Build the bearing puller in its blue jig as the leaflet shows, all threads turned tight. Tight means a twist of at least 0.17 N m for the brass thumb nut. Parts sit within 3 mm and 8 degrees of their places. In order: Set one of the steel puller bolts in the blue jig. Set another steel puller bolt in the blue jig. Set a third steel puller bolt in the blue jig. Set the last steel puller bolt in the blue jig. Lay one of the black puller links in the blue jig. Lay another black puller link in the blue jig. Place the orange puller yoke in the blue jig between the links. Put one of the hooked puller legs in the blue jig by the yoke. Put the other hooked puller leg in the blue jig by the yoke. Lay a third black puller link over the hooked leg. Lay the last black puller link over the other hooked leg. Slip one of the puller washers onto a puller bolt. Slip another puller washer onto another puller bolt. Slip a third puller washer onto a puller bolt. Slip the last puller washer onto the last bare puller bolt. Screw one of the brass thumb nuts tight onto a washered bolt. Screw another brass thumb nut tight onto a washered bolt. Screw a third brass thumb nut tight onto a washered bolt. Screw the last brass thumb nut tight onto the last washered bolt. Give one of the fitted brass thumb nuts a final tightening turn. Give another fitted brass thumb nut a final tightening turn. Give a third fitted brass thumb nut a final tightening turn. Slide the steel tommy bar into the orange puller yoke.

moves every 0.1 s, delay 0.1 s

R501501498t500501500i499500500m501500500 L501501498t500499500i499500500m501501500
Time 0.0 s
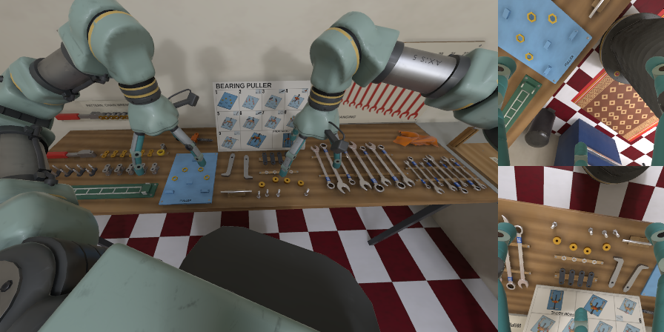C549 R538580327500600500405500532142t500418647i571541647m429541647e598530290 L453575324500600500595501468142t500582647i571459647m429459647e388543313 E519548

R509502500t500509500i492496500m508496500 L508505499500502500500t500491500i492505500m508505500
R523504502t500512500i490494500m510494500 L519512500500504500500t500488500i490506500m510506500
R543508505t500511500i491494500m509494500 L535523502500508500500t500489500i490506500m510506500
R563511508t500508499i491495499m509495499 L551534504500511500500t500492500i491505500m509505500
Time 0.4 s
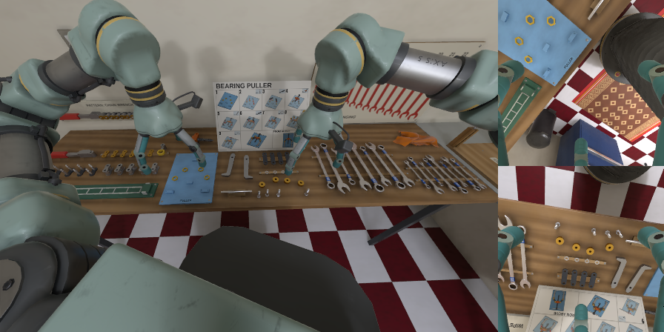C549 R542580328500600500405500532128t500428647i562536647m438536647e600530289 L456577324499600500594501466128t500572647i563464647m437464647e390543314 E519548

R577514511t500506500i491495500m509495500 L563541506500514500500t500494500i490506500m510505500
R584515512t500505500i491495500m509495500 L569546507500515500500t500495500i490506500m510505500
R586516512t500506500i490494500m510494500 L571547507500516499500t500495500i491505500m510505500
R585515511t500507500i490494500m510494500 L571549506500516499500t500493500i490506500m510506500
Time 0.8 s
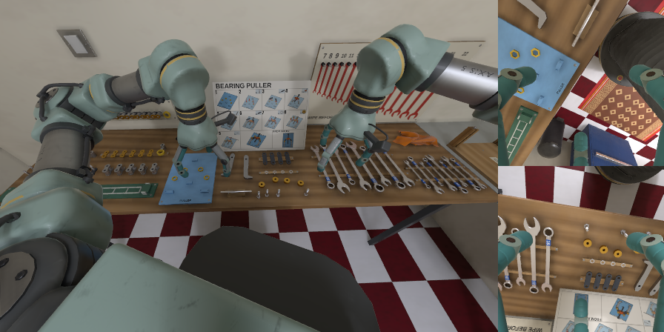C549 R564584332500600500405500532108t500436647i552530647m448530647e611532280 L474589327499600500588501453106t500564647i552470647m448470647e404549325 E519548

R577514509t500508500i490494500m510494500 L570549506500516499500t500492500i490506500m510506500e569535525
R564511508t500508500i490494500m510494500 L570549506500516499500t500492500i490506500m510506500
R545508505t500508500i490494500m510494500 L570548507501516499500t500492500i490506500m510506500
R525505502t500508500i490494500m510494500 L569547507501516499500t500492500i490506500m510506500
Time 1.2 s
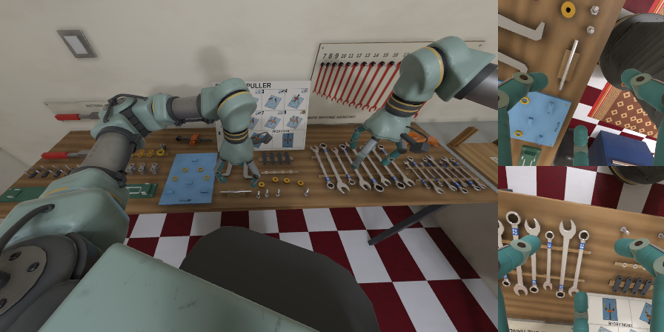C549 R588589336500600500405500532083t500445647i541524647m459524647e621534272 L496605330499600499578500438083t500556647i541477647m460476647e425559334 E519548

Rt500508500i489494500m511494500 L562542506501515499500t500491500i489506500m510506500
Rt500511500i489494500m511494500 L551535505501512499500t500490500i489506500m511506500
Rt500512500i489494500m511494500 L535524503501508499500t500488500i489506500m511507500
Rt500512500i495497500m505497500 L519514501t500488500i495503500m505503500
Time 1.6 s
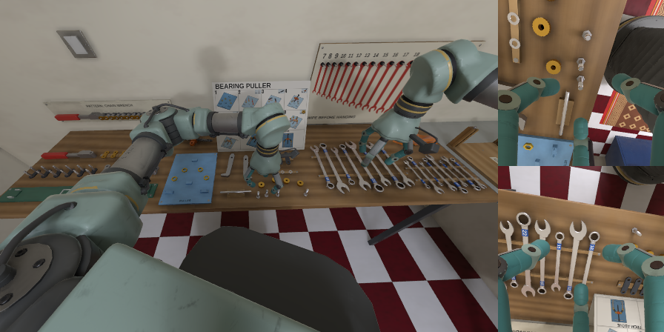C549 R592590336500600500405500532058t500456647i529517647m471517647e622535270 L515618332499600500568500427058t500545647i529484647m471483647e443566337 E519548

Rt500512500i495497500m505497500 L507506500500502499500t500487500i495503500m505503500
Rt500513500i497498500m503498500 Lt500487500
Rt500503499i493496498m507496498 Lt500496499i493504498m507504498
Rt500512496i482489492m518489492 Lt500488495i482510492m518510492
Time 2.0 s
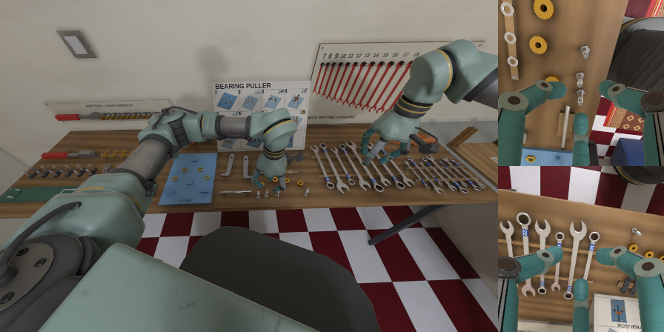C549 R592590336500600500405500532038t500471647i523513647m477513647e622535270 L518620333500600500566500425038t500529647i523487647m477487647e448568337 E519548

Rt500503499i496498499m504498499 Lt500495498i495503498m505503498
Rt500512497i490494496m510494496 Lt500488497i490506496m510506496
Rt500499502i509506504m491506504 L499500498t500502503i509495504m490495504
Rt500498502i508505503m492505503 L499500497
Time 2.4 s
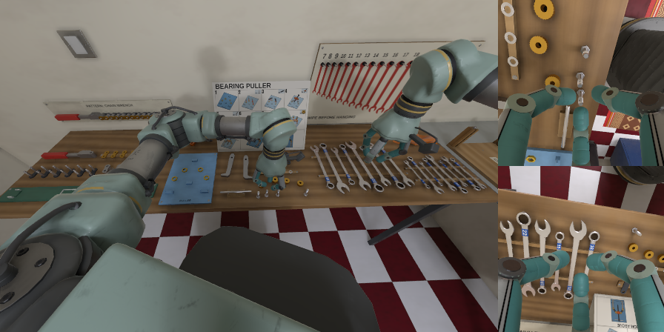C549 R592590336500600500405500532017t500479644i512507643m488507643e622535270 L518620333500600500566500425016t500520644i512493643m488493643e447568337 E519548

hold
hold
Lt500501500
Rm499500500 L499500498i501499500
hold
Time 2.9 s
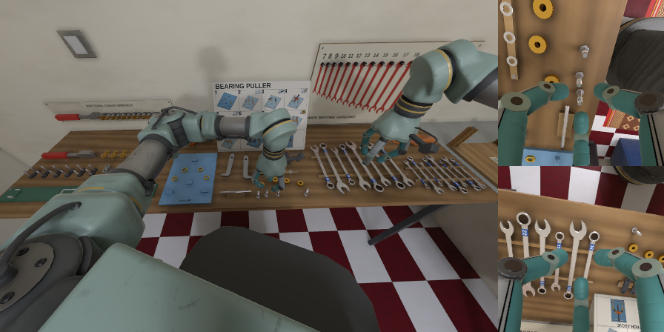C549 R592590336500600500405500532033t500475647i521513647m479512647e622535270 L518620332500600500566500425033t500525647i521488646m478488646e447568337 E519548

hold
L499509499t500495500i496502500m504502500
L499518499
L499526499t500495500m504502500e503521496
L499528499t500499500i499501500m501500500e503524495
L499526499t500496498i495503498m505503498
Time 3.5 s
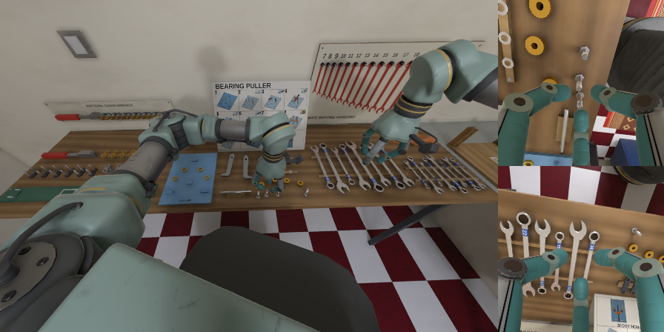C549 R592590336500600500405500532034t500475647i521513647m478512647e622535270 L518624333500600500566500425026t500520647i518489646m482490647e447570337 E519548

L499521499t500498500i498501500m503501500
L499514499t500497499i497502499m503502499
Lt500495498i495503497m506503497
Lt500492497i490506495m510506495
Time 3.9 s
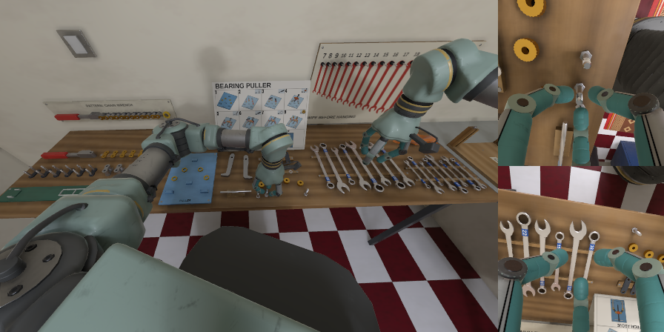C549 R592589336500600500405500532034t500475647i521513647m478512647e622534270 L518631333500600500566500425019t500518646i515491646m485491646e447576335 E519548

Li492505496m508505496
hold
Lt500507503i508496504m492495504
Lt500508503i509495505m491494505
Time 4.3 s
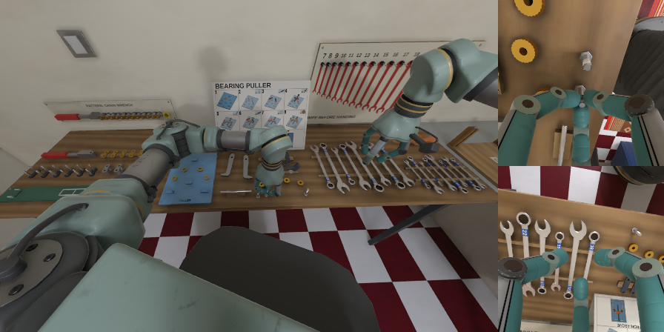C549 R592589336500600500405500532034t500475647i521513647m478512647e622534270 L518632333500600500566500425005t500512644i509495642m491495642e447576335 E519548

Lt500509503i510494505m490494505
Lt500497501i499500502m501500502
Lt500495500m504503500
Li494503499m506504499
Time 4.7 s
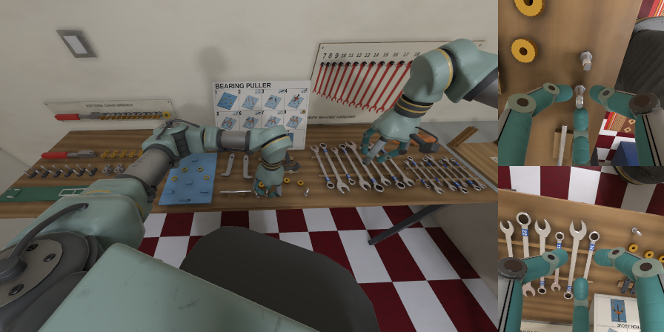C549 R592589336500600500405500532034t500475647i521513647m478512647e622534270 L518632333500600500566500425023t500519647i517490647m483490647e447576335 E519548

Lt500494500i494504499m506504499
Lt500495500i494503500m505503500
Lt500495500i495503500m505502500
Lt500494500i497502500m505502500
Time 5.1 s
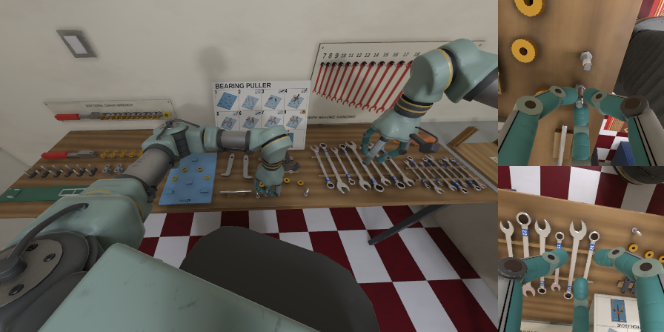C549 R592589336500600500405500532034t500475647i521513647m478512647e622534270 L518632333500600500566500425007t500511647i510494647m490494647e447576335 E519548

Lt500498500i498501499m502501499
Lt500496498i493504496m506503496
Lt500494495i489506493m510506493
Lt500491494i486508491m513507492
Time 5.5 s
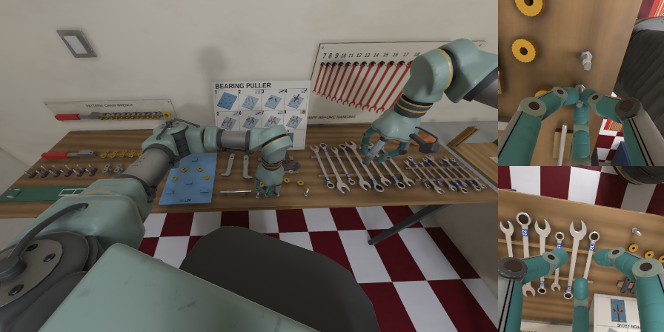C549 R592589336500600500405500532034t500475647i521513647m478512647e622534270 L518632333500600500566500425004t500509648i509495648m491495647e447576335 E519548

Lt500492495i487507492
L499496498m512506493
L499487498
L498472499
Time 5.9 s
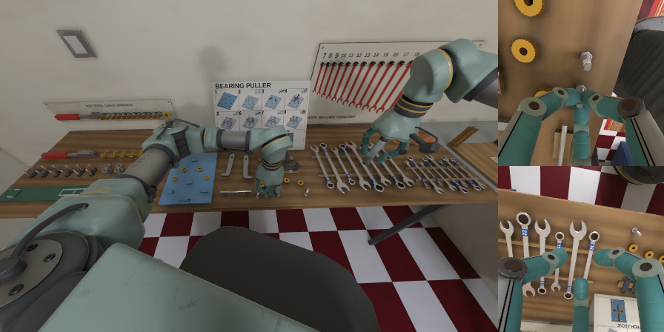C549 R592589336500600500405500532034t500475647i521513647m478512647e622534270 L518632333500600500566500425002t500508646i509495647m491496646e447576335 E519548

L493455501500499500500
L481450505500495500500
L458461512500490500500
L436479518500484500500e442490494
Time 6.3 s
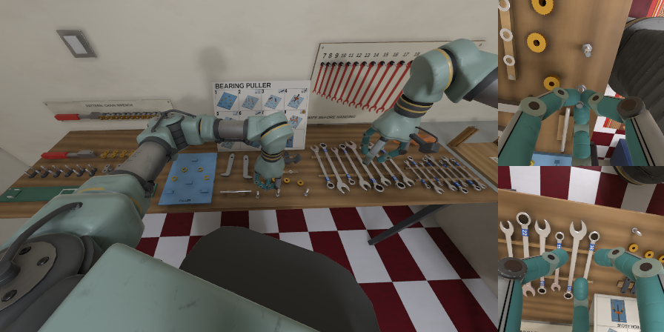C549 R592590336500600500405500532034t500475647i521513647m478512647e622534270 L516621333500600500567500426002t500508646i509495647m491496646e445568337 E519548

L421493523500481500500e429499487
L415500524500480500500e424503480
L413502525500480500500e426501475
L414503525500479500500e431499471
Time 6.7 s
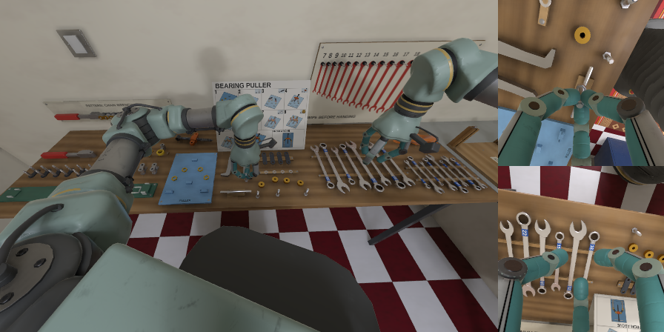C549 R592589336500600500405500532034t500475647i521513647m478512647e622534270 L495615340500600500579500439002t500508646i509495647m491496646e424565334 E519548

L415503525500479501500e437498469
L421503523500481501500
L433502519500484501500
L449502514500488500500
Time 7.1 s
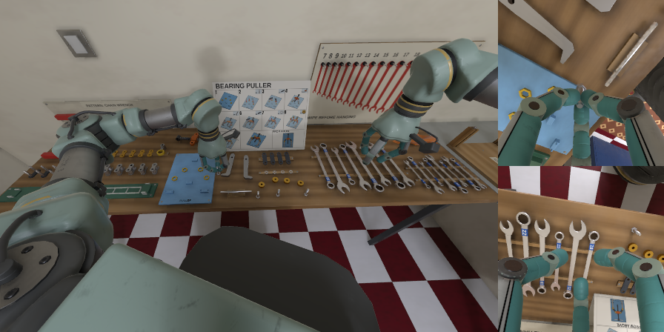C549 R592589336500600500405500532034t500475647i521513647m478512647e623534270 L469616348500600500591500458002t500508646i509495647m491496646e401564323 E519548

L470501508
hold
L496500500
Lm512505493
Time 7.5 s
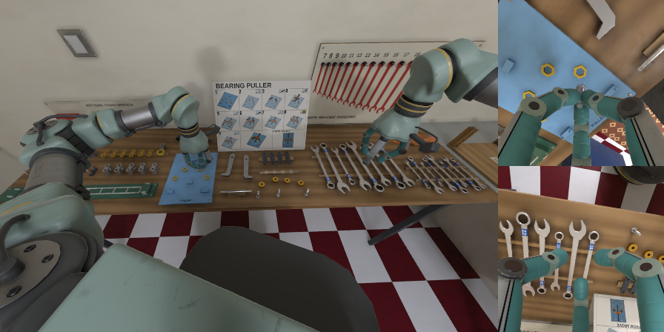C549 R592589336500600500405500532034t500475647i521513647m478512647e623534270 L456617352501600500595499468002t500508646i509495647m491496646e393563316 E519548

hold
hold
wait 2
L502500498
hold
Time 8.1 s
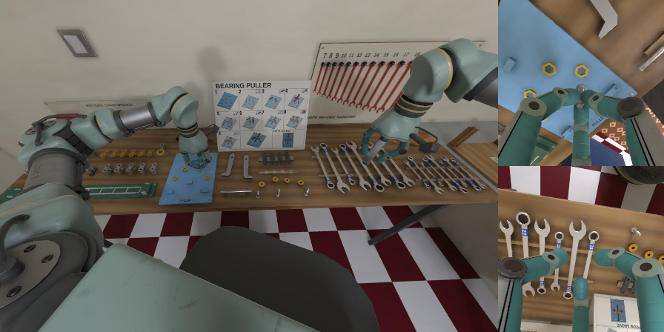C549 R592589336500600500405500532034t500475647i521513647m478512647e623534270 L456617352500600500595500468002t500508646i509495647m492496646e392563316 E519548

hold
hold
hold
L501509499500494501500
L502518499501488501500
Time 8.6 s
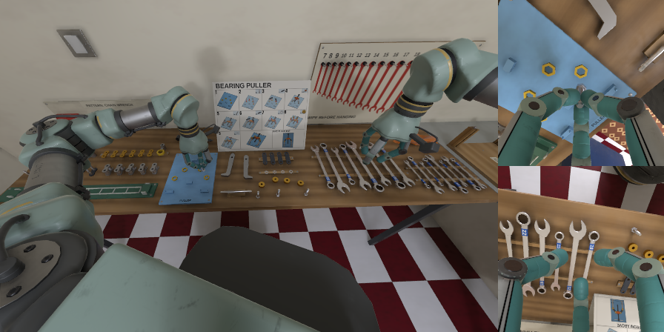C549 R592589336500600500405500532034t500475647i521513647m478512647e623534270 L456617352500600500595500468002t500508646i509495647m492496646e393563316 E519548

L503526499501483501500
L503528499501483501500
L502526499501487500500
L501522499
